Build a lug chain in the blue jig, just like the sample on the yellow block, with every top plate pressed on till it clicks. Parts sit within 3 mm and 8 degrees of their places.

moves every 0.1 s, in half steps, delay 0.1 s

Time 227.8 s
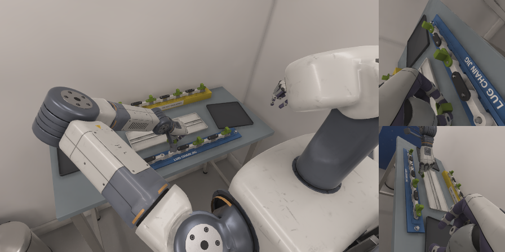C543 R603628432474597500403474501014t515526624i515567625m506544574r490540566l479539559e683587367 L494666406482595526414497449002t516465624i516441626m507455562r490457556l478458551e441575328

L491486489453496479500
L487484487444494474500
L486486486441494471500
L486488486441494471500t501486495i503516494
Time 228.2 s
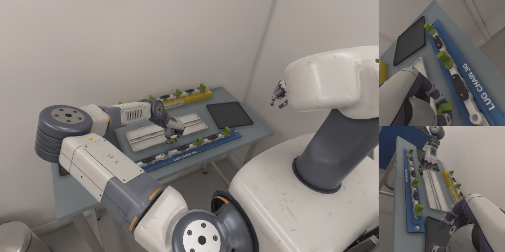C543 R603628432474597500403474501014t515526624i515567625m506544574r490540566l479539559e683587367 L493663403496600494415493448002t516465624i516441626m507455562r490457556l478458551e439587328

L486490486441494471500t501483494i503519493e523540535
L486490486442496472500t502480492i504521491e529542540
Re500502500 L484492484442496475500t502478491i504524489e532554537
L484496484448496478500t503475490i504526488e528564529
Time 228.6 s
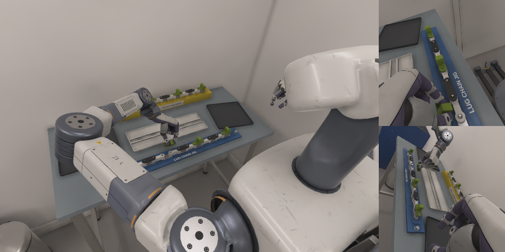C543 R603629432474597500403474501014t515526624i515567625m506544574r490540566l479539559e683587367 L491661398516588455415489448001t516464624i520442626m507455562r490457556l478458551e444596335

L486498483454496480500t504475489i500528486e526562525
L487500484463496485500t507475489i502527486e521552515
L490502487471498488500t507474489i504527487
L493508486482500493500t506479492i503521491
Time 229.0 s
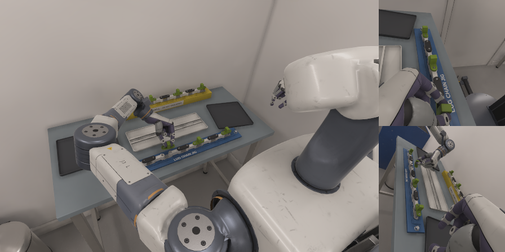C543 R603629432474597500403474501014t515526624i515567625m506544574r490540566l479539559e683587367 L488659394528567432415485450001t514464624i516442625m507455562r490457556l478458551e448607339

L495514488t504488496i502513495
L495512491t503489496
Li500513495
hold
